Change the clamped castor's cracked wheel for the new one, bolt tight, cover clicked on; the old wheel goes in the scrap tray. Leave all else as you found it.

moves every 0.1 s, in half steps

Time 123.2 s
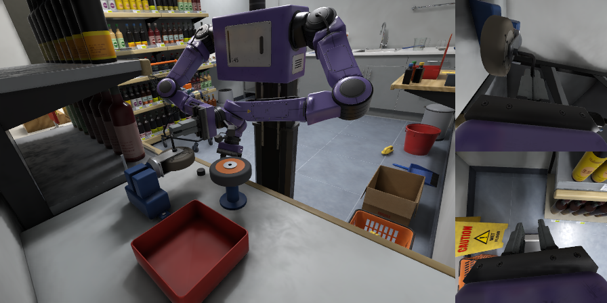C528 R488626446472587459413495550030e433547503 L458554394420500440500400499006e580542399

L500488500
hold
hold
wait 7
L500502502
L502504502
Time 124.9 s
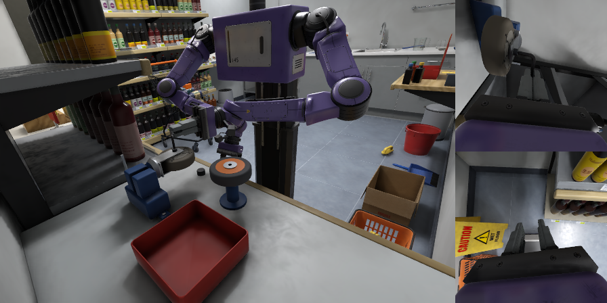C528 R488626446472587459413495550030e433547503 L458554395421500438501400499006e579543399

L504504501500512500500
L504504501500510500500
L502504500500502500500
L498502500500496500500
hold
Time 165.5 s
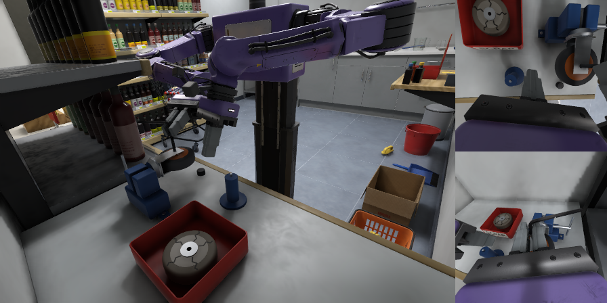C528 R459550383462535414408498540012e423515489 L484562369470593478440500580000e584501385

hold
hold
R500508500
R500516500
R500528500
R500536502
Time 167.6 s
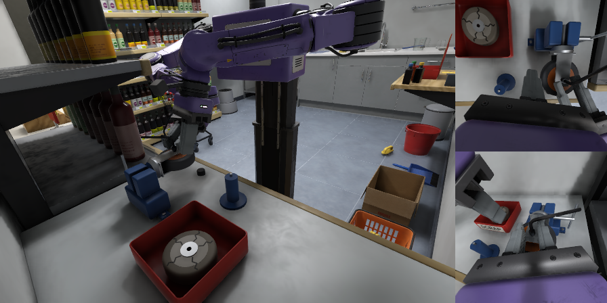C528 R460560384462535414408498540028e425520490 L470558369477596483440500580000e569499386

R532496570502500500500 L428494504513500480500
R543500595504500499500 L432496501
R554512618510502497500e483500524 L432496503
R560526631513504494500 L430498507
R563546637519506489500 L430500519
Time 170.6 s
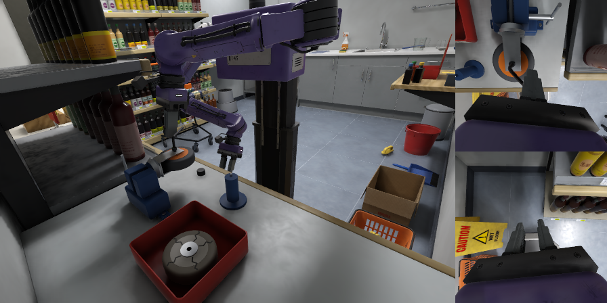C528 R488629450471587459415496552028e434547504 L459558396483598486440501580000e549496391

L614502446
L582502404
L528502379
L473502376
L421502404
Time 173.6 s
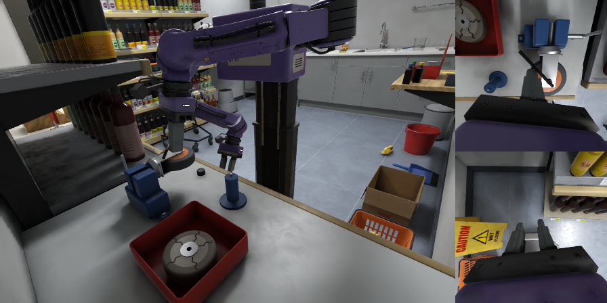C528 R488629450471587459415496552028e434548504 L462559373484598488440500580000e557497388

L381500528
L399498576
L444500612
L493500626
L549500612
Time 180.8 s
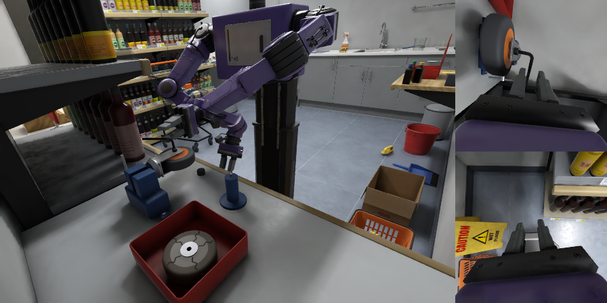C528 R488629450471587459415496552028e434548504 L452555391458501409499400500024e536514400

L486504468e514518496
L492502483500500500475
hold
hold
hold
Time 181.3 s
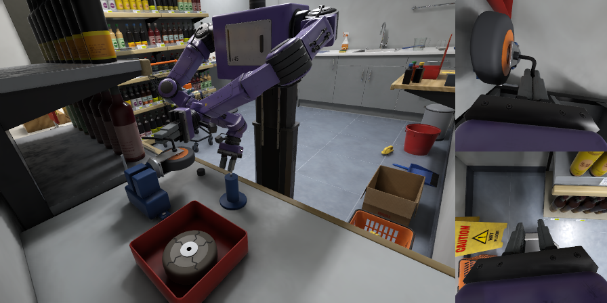C528 R488629450471587459415496552028e434548504 L451556386458500409500400500006e538516399

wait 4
L500498500
L500488500
L500476500
L500468500
L500468500
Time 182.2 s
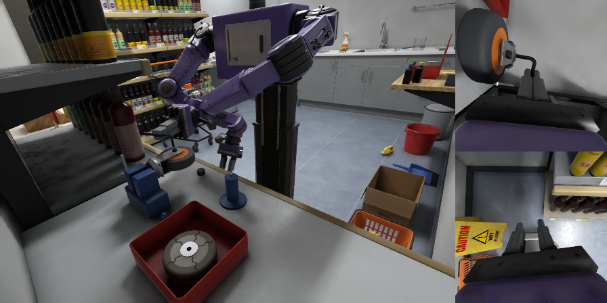C528 R488629450471587459415496552028e434548504 L450553386458500409500400500006e538515399

hold
L500488500
hold
hold
hold
L507484495501502494500
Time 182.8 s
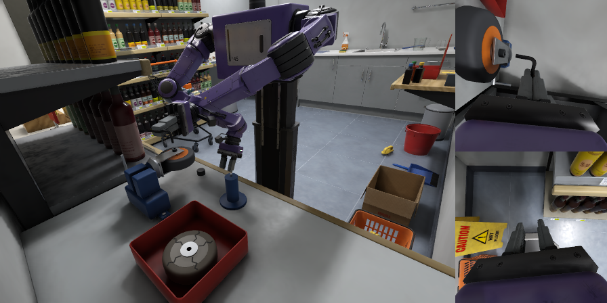C528 R488629450471587459415496552028e434548504 L450550386458500409500400500006e538513398

L516470486502502486500
L536472467508504469500
L556484452510506452500
L574496438514508438500
L586500430517510429500
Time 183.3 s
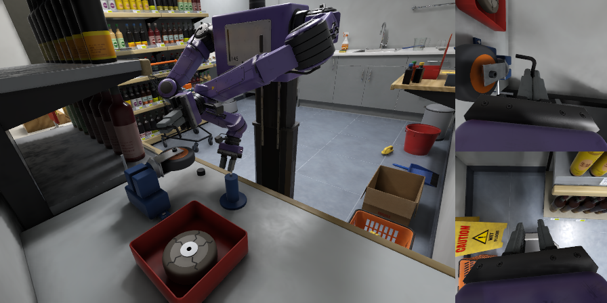C528 R488629450471587459415496552028e434548504 L456547381457512411481402496006e550507391

L589502428518514425500
L589502430518518425500
L586502434520524425500
L582504437521530427500
L579504441523534430500
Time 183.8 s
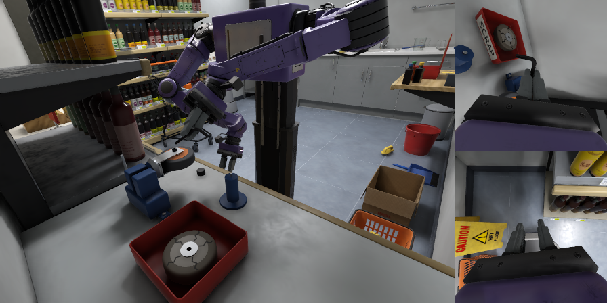C528 R488629450471587459415496552028e434548504 L476547366462547420430429491006e573498385

L577504443525536432500
L577504445525538432500
L577504445526540434500
L577508445526544436500
L578510447528548440500
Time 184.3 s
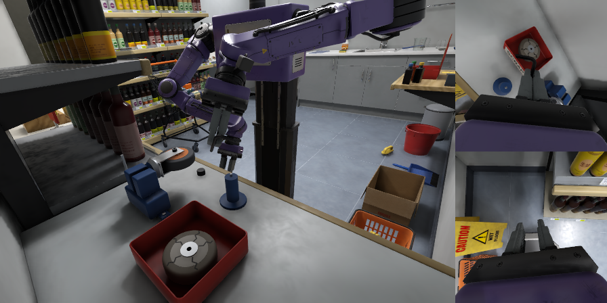C528 R488629450471587459415496552028e434548504 L491548354473575440405469504006e589492386

L578512447531552445500
L578512447534554451500
L578514449536556453500
L580516449536558455500
L583522445539560457500
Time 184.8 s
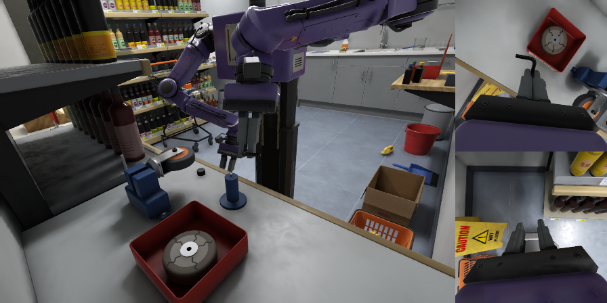C528 R488629450471587459415496552028e434548504 L507551344486594467407499536006e594489388

L591532438539560459500
L601548428540560464500
L609564421538558471500
L612582418537554477500
L605596422534548481500
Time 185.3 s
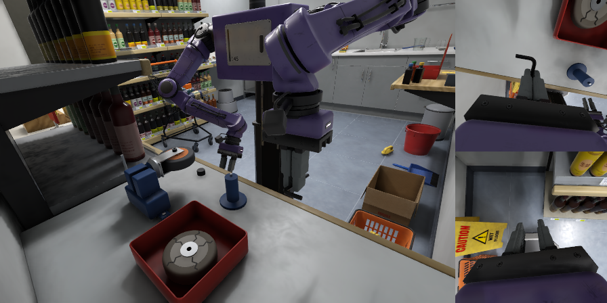C528 R488629450471587459415496552028e434548504 L528562330503600497429504571006e587490386

L581614439524536487500
L553626459515524492500
L528620480507514495500
L513602492
L506578497
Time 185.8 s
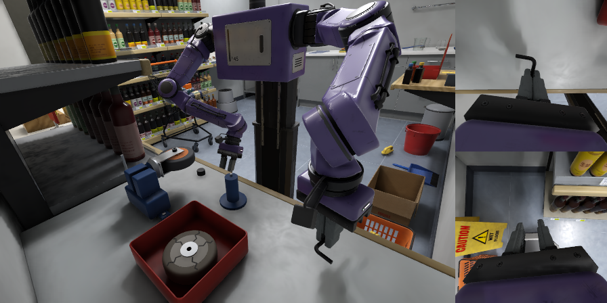C528 R488629450471587459415496552028e434548504 L539585321509599509442498582006e574504385

L502556500498502500522
L500532500
L500516500
hold
hold
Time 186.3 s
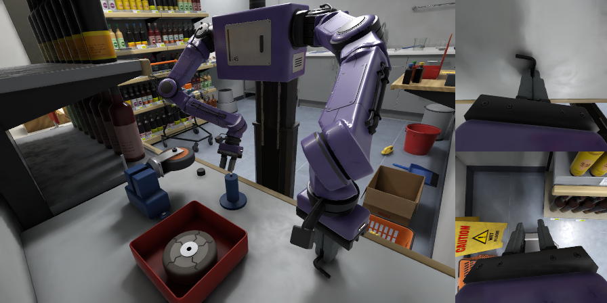C528 R488629450471587459415496552028e434548504 L539592321509599508443498582006e572509386

hold
hold
hold
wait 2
L500478500
L500454500
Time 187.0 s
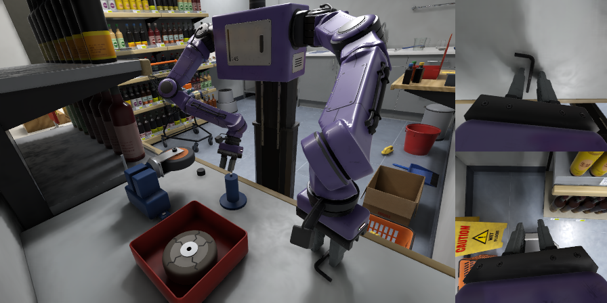C528 R488629450471587459415496552028e434548504 L539591321509599508443498582028e572508386

L498420502
L493394511
L478378531497500504500e566432497
L463376555495498507500e577430504
L444388582491498511500
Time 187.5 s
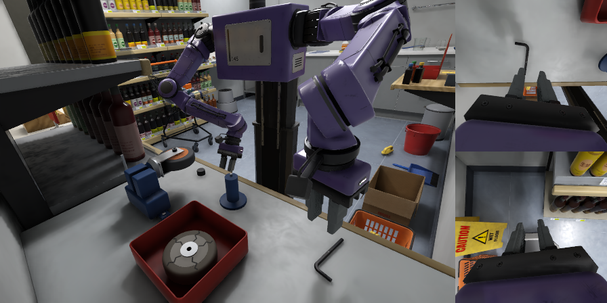C528 R488629450471587459415496552028e434548504 L536572325508599507443499582028e582496385

L429406602490498515505
L417426618488498518500
L412442625487498520509
L408458629485498520500
L405470634485498522503
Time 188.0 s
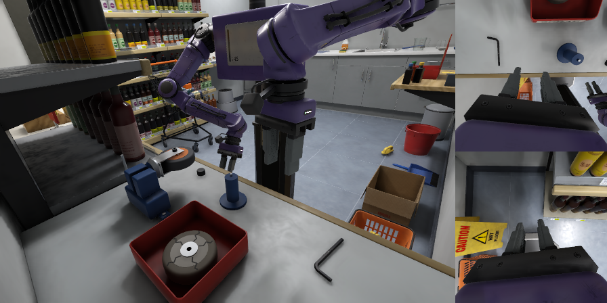C528 R488629450471587459415496552028e434548504 L520557346496600497442500581042e595489388

L403482636485500524500
L405492636485500524500
L405504636485500524500
L405514634485498524500e464512491
L405526634485498522500e448516487
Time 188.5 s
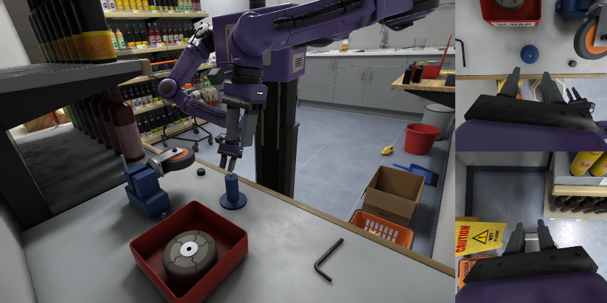C528 R488629450471587459415496552028e434548504 L501555373481597485441501581045e594489388

L407536631487498520500
L410548629488500520500
L415558622492500517500
L427572601494500513500
L439582573495500511500
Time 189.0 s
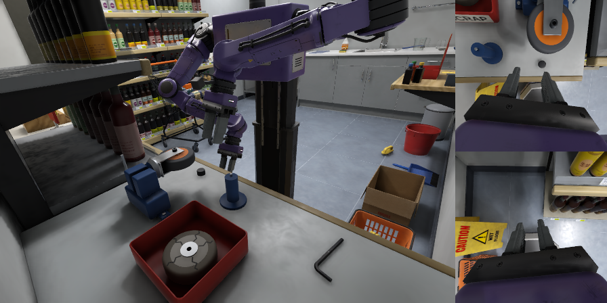C528 R488629450471587459415496552028e434548504 L483565397470593477440501580045e577493385

L457580542
L472568516
L486546504
hold
hold
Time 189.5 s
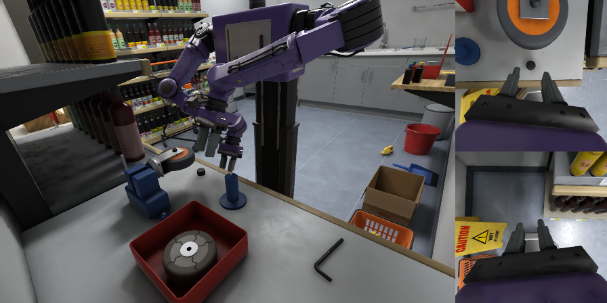C528 R488629450471587459415496552028e434548504 L477577402467591476440500580045e568499386

hold
hold
L493518491
L484536486500500500497
L478552483
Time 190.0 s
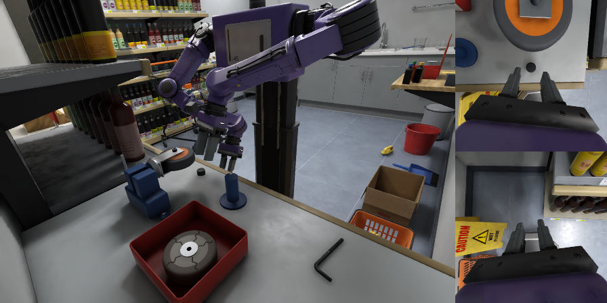C528 R488629450471587459415496552028e434548504 L476581401467591476440500580042e567501386

L473558481
L476554483498500500500
L482546486
L489530491
hold
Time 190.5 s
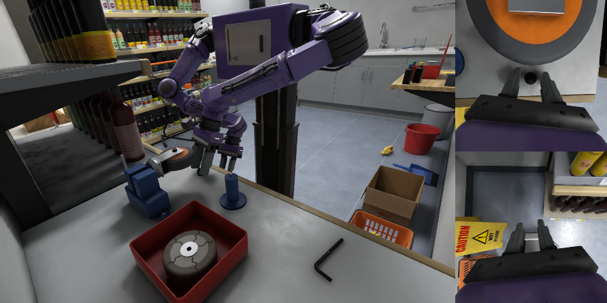C528 R488629450471587459415496552028e434548504 L472590398468591475440500580042e563506387

hold
L500502500500500500460
L500500500500500500460
L500500500500500500460
hold
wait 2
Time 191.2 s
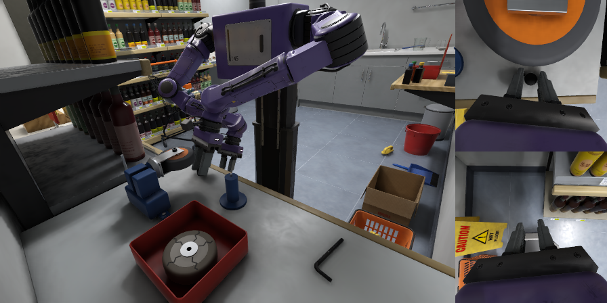C528 R488629450471587459415496552028e434548504 L472590398467591475440500580025e562507387

L500500502500500500469
hold
L500496502
L500478502
L500452502
L502418502
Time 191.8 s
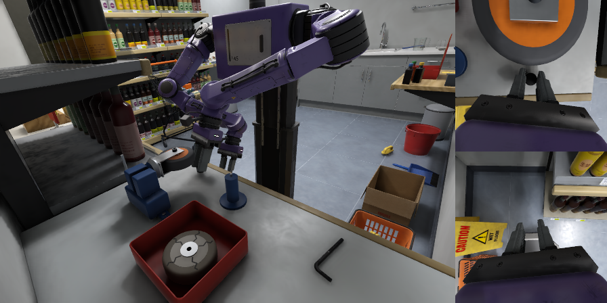C528 R488629450471587459415496552028e434548504 L471586398467591475440500580025e563505387

L504392503
L505372505
L503364504e526440497
L493370491e518446500
L476386473e503452504
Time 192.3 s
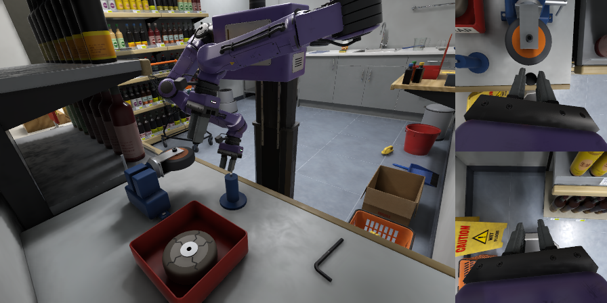C528 R488629450471587459415496552028e434548504 L472561398467591475440500580025e567493386

L455422450
L438458432
L436488430
L445504437
L462518455
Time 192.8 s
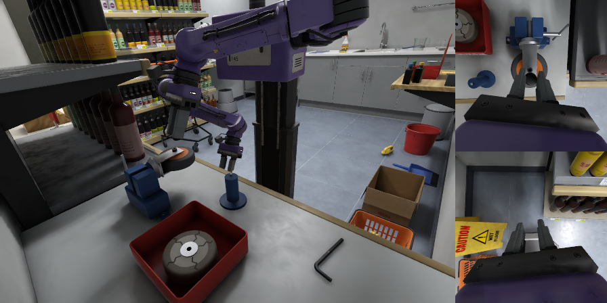C528 R488629450471587459415496552028e434548504 L461555386468592476440501580025e561490387

L478526475
L490522489
hold
hold
hold
hold
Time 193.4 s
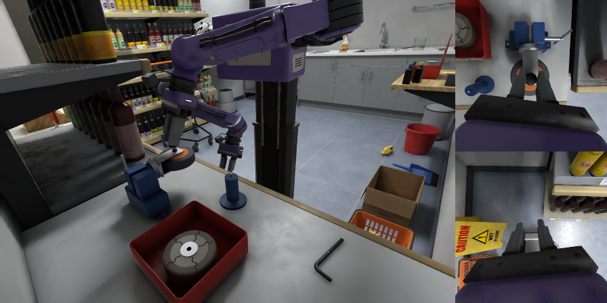C528 R488629450471587459415496552028e434548504 L459558383467591475440500580025e559492388

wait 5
L500504502
L500510502502498500500
L500512502
L500512502
L500510502
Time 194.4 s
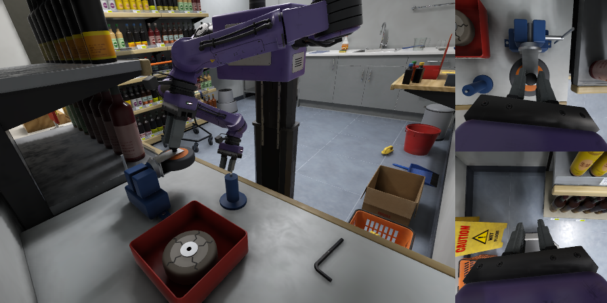C528 R488629450471587459415496552028e434548504 L459560384468592476440500580025e559493388

L500510500
L500508500
L500508500
L500506500
hold
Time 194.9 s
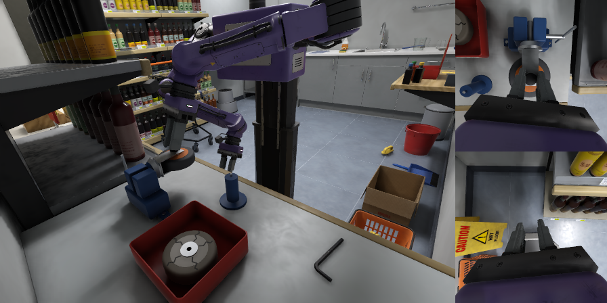C528 R488629450471587459415496552028e434548504 L459561384468592476440500580025e558494388

hold
hold
L500504500
L500510500
L500514500
L500516500
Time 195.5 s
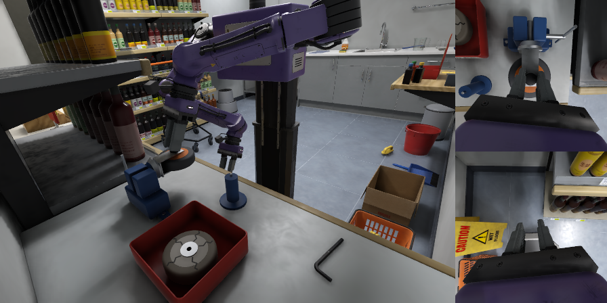C528 R488629450471587459415496552028e434548504 L459562384467591476440500580025e558494388

L500522500500500500500
L500526500
L500528500
hold
L500528500
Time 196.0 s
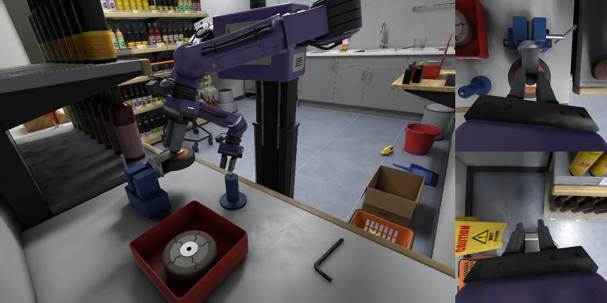C528 R488629450471586459415496552028e434548504 L459562384466591475440500580025e558495388

hold
hold
L500520500
L500512500
L500504500
L500498500
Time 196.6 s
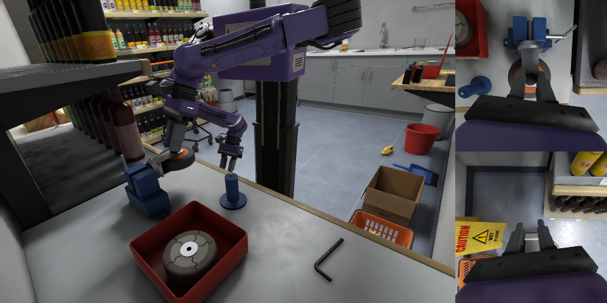C528 R488629450471587459415496552028e434548504 L459562384467591475440500580025e558495388

L500496500
hold
hold
hold
L500498500
L500498500500500500518
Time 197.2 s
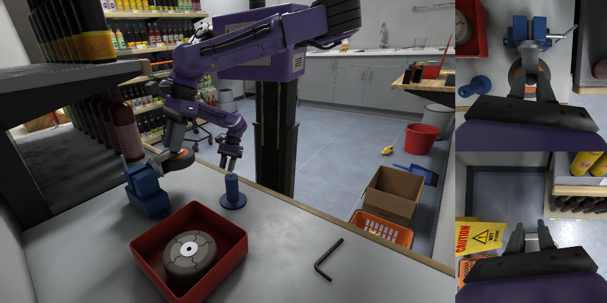C528 R488629450471587459415496552028e434548504 L459562384468591476440500580025e558494388

hold
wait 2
L502500500
L506486503
L511466509
L520442517
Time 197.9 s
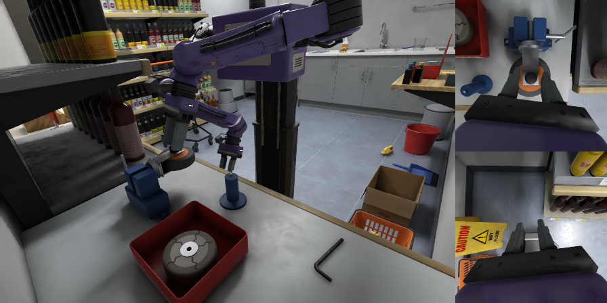C528 R488629450471587459415496552028e434548504 L459560384468591476440500580043e559493388

L532424528500500500507
L550418546
L567420562500500500511
L572432569
L569444565500500500514
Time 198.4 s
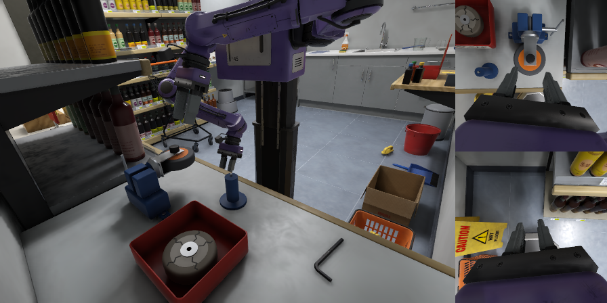C528 R488629450471587459415496552028e434548504 L469545393467591475440500580054e568485387

L556458555
L542472541
L526484527
hold
hold
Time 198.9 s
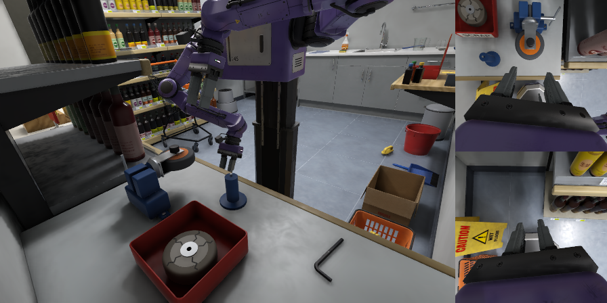C528 R488629450471587459415496552028e434548504 L477539401467591475440500580057e574481387

hold
hold
hold
hold
hold
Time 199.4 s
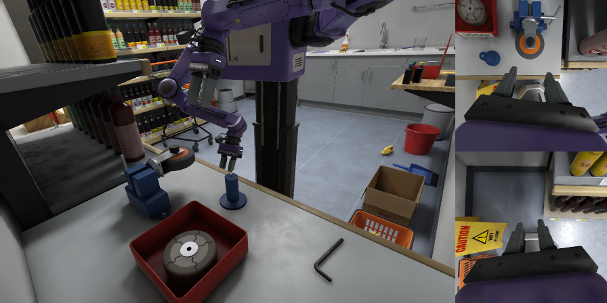C528 R488629450471587459415496552028e434548504 L477539401467591475440500580057e574481387

hold
hold
hold
hold
hold
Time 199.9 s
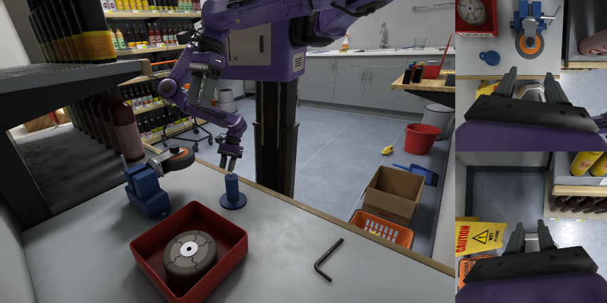C528 R488629450471587459415496552028e434548504 L477539401467591475440500580057e574481387

done
